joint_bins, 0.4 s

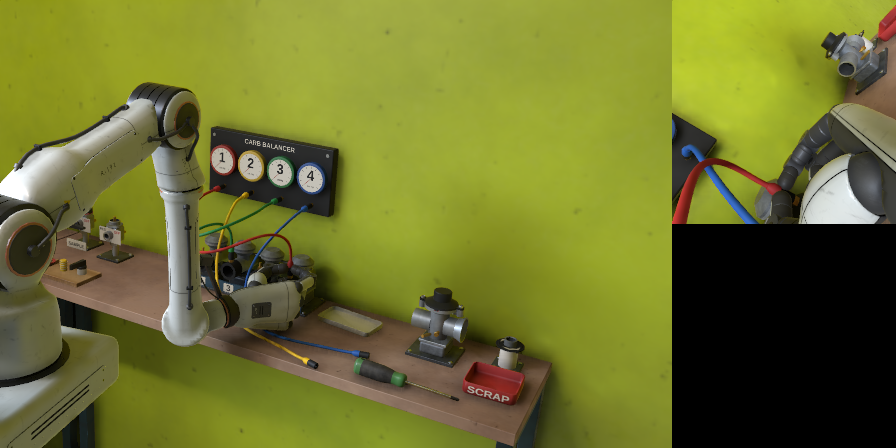R joints 13 63 113 56 -108 126, 712 -211 98, 100 5 7, 5 -100 -2, 0, tips 26 53 155, 27 77 157, 9 64 89, -14 61 80, -31 59 73. Torso joints 576. Base. Camera -765 -673 724, 92 23 -32, 27 -96 7

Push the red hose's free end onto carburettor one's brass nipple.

128 132 126 129 126 129 0 128 128 128 128 128 128 128 128 128 128 128 128 128 128 128 128 128 128 128
